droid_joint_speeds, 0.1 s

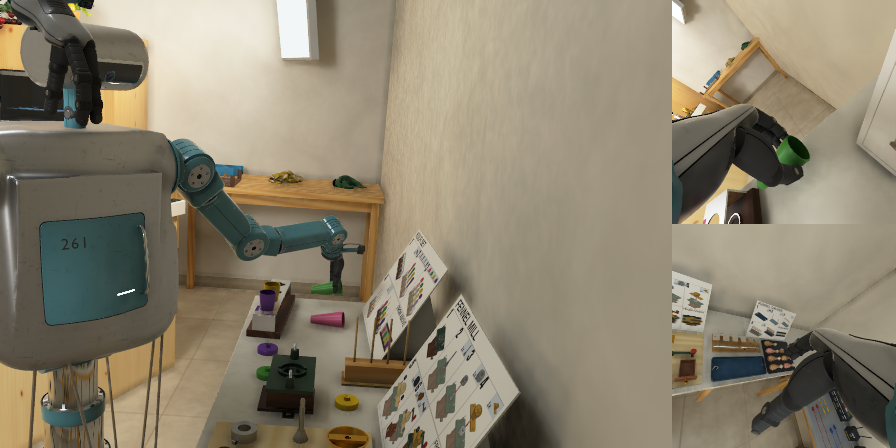R joints 121 32 -60 90 82 -115 54, 438 -177 611, 0 0 -100, 100 0 0, 96, tips 15 -12 123, 21 106 124, 4 106 125. L joints -16 40 81 56 -5 -71 58, -53 826 67, 2 3 -100, 70 -72 0, 36, tips 15 -21 124, 22 -72 125, 4 -70 125. Torso joints 430. Base. Camera 1221 -502 662, -68 70 -21, 70 71 7

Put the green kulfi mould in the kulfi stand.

[0.00, 0.00, 0.00, -0.01, 0.00, 0.00, 0.00, 0.00, 0.000, 0.000, 0.000, 0.000, 0.000, 0.000, 0.000, 0.000, 0.000, -0.10, -0.27, 0.48, 0.95, 0.49, -0.28, -0.35, 0.78, 0.000, 0.000, 0.000, 0.000, 0.000, 0.000, 0.000, 0.000, 0.000, 0.000, 0.000, 0.000, 0.00]
